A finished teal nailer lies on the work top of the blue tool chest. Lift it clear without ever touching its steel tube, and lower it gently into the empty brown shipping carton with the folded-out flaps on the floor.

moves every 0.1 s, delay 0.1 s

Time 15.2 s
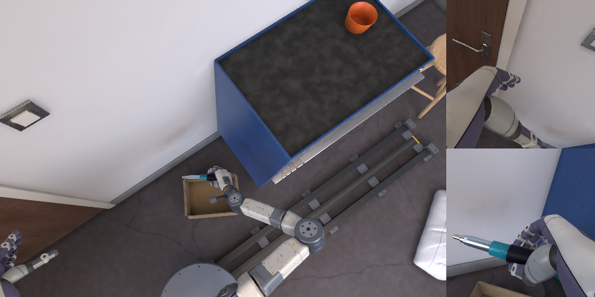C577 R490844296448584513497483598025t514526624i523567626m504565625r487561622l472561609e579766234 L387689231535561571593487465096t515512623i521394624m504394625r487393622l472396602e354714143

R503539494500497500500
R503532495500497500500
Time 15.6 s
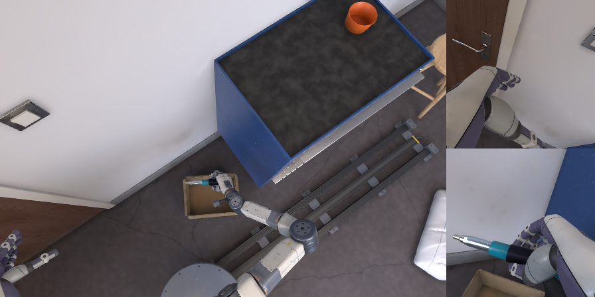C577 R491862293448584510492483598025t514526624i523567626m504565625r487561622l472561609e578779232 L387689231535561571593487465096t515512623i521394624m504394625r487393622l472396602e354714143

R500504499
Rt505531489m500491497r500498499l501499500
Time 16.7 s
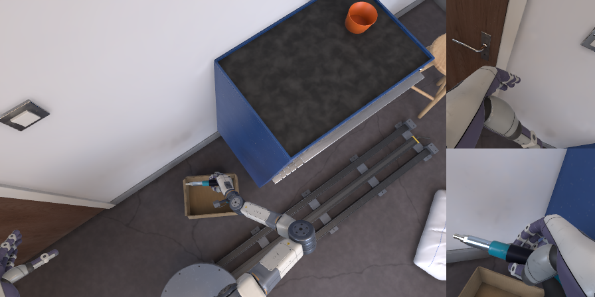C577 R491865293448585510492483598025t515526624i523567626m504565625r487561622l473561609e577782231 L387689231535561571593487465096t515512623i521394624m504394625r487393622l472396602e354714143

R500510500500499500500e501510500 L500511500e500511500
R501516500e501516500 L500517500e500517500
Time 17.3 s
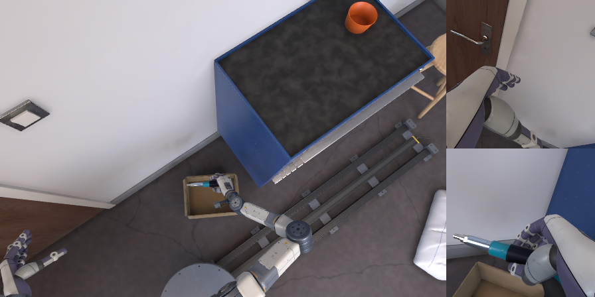C577 R491877293447584510491483598025t515526624i523567626m504565625r487561622l473561609e577792231 L387700231535561571593487465096t515512623i521394624m504394625r487393622l472396602e353723142

R500519500e500519501 L500520500e500521500
R500519500e500520500 L500520500e500521500
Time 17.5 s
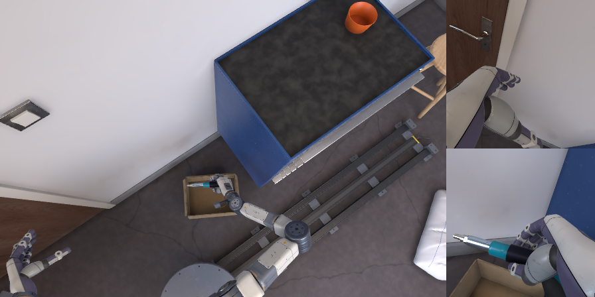C577 R491881293447584510491483598025t515526624i523567626m504565625r487561622l473561609e577797231 L387705231535561571593487465096t515512623i521394624m504394625r487393622l472396602e353728142

R501520500e500520500 L500521499e500521500
R501519500e500519501 L500520500e500520500
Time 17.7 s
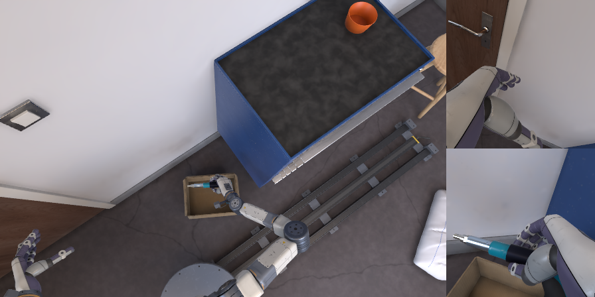C577 R491886293447584510491483598025t515526624i523567626m504565625r487561622l473561609e577801231 L387710231535561571593487465096t515512623i521394624m504394625r487393622l472396602e353733142

R500520500t505532488i497479492r500499500e500519501 L500521500e500521500
R500520500e500520500 L500521500e500521500
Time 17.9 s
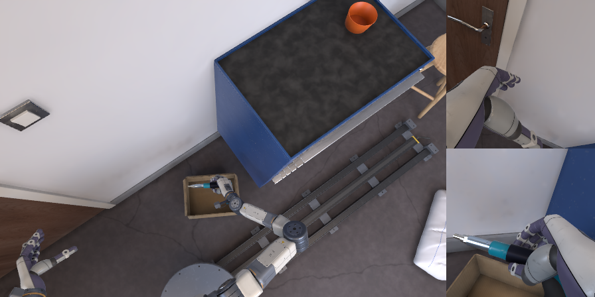C577 R491890293447584510491483598025t515526624i523567626m504565625r487561622l473561609e577806231 L387714231535561571593487465096t515512623i521394624m504394625r487393622l472396602e353737142

R500519500e500519500 L500520499e500520500
R500518500e500519500 L500519499e500520500
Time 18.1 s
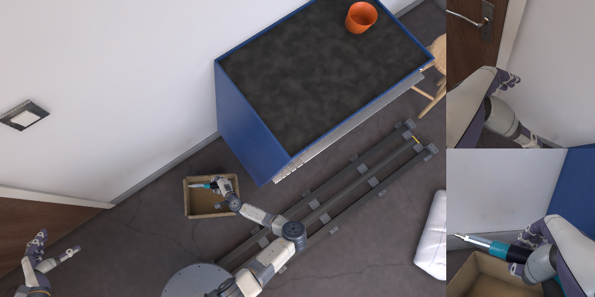C577 R491895293447584510491483598025t515526624i520567626m504565625r487560622l473561609e577810231 L387719231535561571593487465096t515512623i521394624m504394625r487393622l472396602e353742142

R500519499e500519500 L500519499e500520500
R500519499e500519500 L500519500e500520500
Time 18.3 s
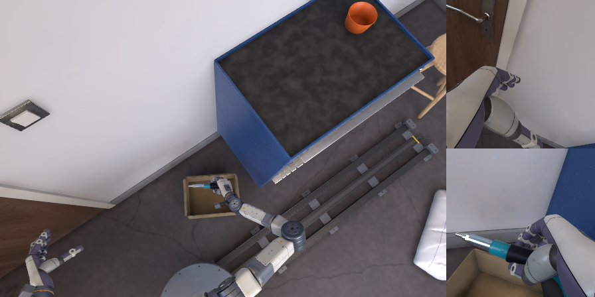C577 R491899293447584510491483598025t516526624i520567626m504565625r487560622l473560609e577814231 L387723231535561571593487465096t515512623i521394624m504394625r487393622l472396602e353746142

R501519500e500518501 L500520500e500520500
R501519500e500519501 L500520500e500520500
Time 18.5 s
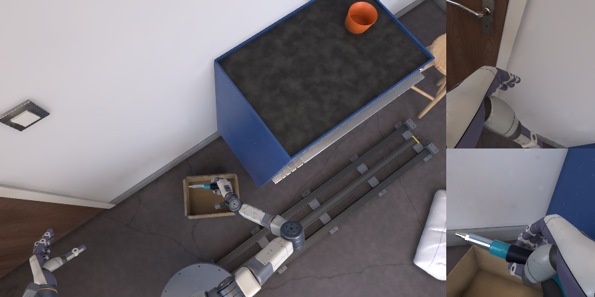C577 R491903293447584510491483598025t516526624i520567626m504565625r487560622l473560609e577819231 L387727231535561571593487465096t515512623i521394624m504394625r487393622l472396602e353750142

R500518500t503531488r501500500e500518501 L500519500e501519500
R500517500e501518501 L500518500e501519500
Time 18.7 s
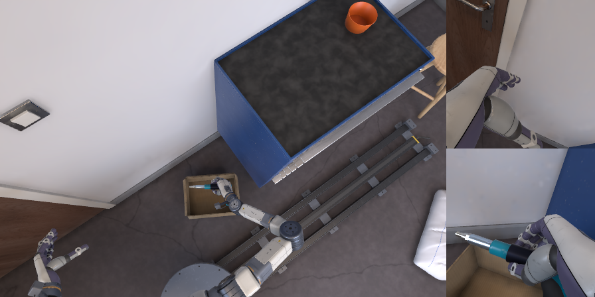C577 R491907293447584510491483598025t516526624i520567626m504565625r487560622l473560609e577823231 L387731231535561571593487465096t515512623i521394624m504394625r487393622l472396602e353755142

R500514500e501515501 L500515500e503518501
R500509500e501509501 L500510500e502512501
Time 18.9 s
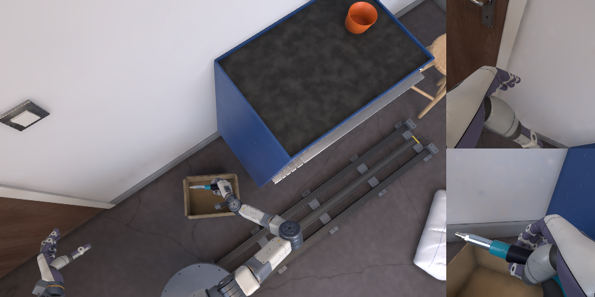C577 R491911293447584510491483598025t515526624i520567626m504565625r488561622l473560609e577827231 L387735231535561571593487465096t515512623i521394624m504394625r487393622l472396602e353759142

R500503500 Le501505500
hold
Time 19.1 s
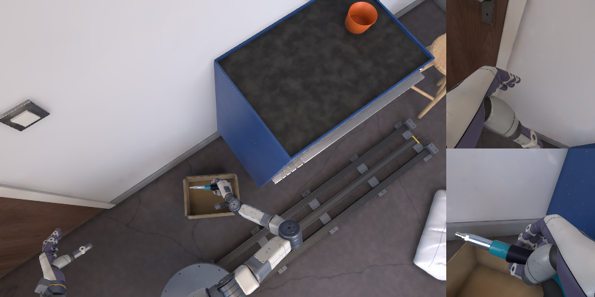C577 R491913293447584510491483598025t515526624i520567626m504565625r488561622l473560609e578829231 L387737231535562570593487465096t515512623i521394624m504394625r487393622l472396602e354762143

hold
hold
R497512499498499498500
